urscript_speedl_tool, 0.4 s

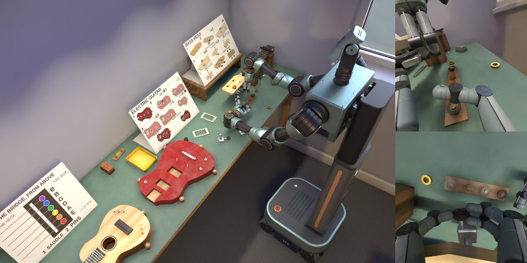R 242 1412 1623, -5 100 2, -28 0 -96, 20, tips 0 -22 130, 12 16 130, -12 15 129. L 244 1444 1519, 59 19 79, 73 31 -62, 55, tips 0 -28 107, 12 -99 132, -12 -100 131. Base. Camera 1497, -4 74 67, 100 6 0

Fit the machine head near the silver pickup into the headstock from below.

speedl(in_tool([-0.001, 0.004, -0.008, 0.01, 0.01, 0.09]), a=5) # right
rq_move(245) # right
set_thumb([0.000, 0.002, -0.002]) # right
set_index([0.000, 0.000, 0.000]) # right
set_middle([0.000, 0.001, 0.003]) # right
speedl(in_tool([0.000, 0.000, 0.000, 0.00, 0.00, 0.00]), a=5) # left
rq_move(145) # left
set_thumb([0.000, 0.000, 0.000]) # left
set_index([0.000, 0.000, 0.000]) # left
set_middle([0.000, 0.000, 0.000]) # left
set_base([0.000, 0.000, 0.000])
